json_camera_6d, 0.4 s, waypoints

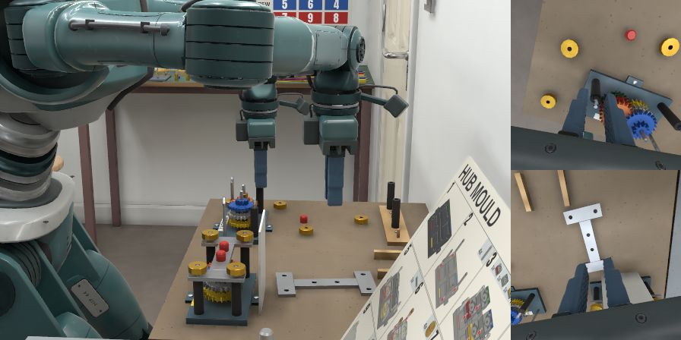R 112 35 1062, 1 96 28, 2 28 -96, 20. L 10 17 1386, 1 96 28, 6 28 -96, 20. Base. Camera 485, -1 -96 -28
{"right": {"position": [0.112, 0.035, 1.062], "rotation": [1.000, -0.014, 0.019, 0.022, 0.285, -0.958], "gripper": 0.020}, "left": {"position": [0.010, 0.017, 1.386], "rotation": [0.998, -0.026, 0.051, 0.056, 0.282, -0.958], "gripper": 0.020}, "base": [0.000, 0.000, 0.000]}

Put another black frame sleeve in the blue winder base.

{"right": {"position": [0.112, 0.034, 1.062], "rotation": [1.000, -0.014, 0.019, 0.022, 0.285, -0.958], "gripper": 0.020}, "left": {"position": [0.070, -0.028, 1.378], "rotation": [1.000, -0.010, 0.017, 0.019, 0.281, -0.960], "gripper": 0.032}, "base": [0.000, 0.000, 0.000]}
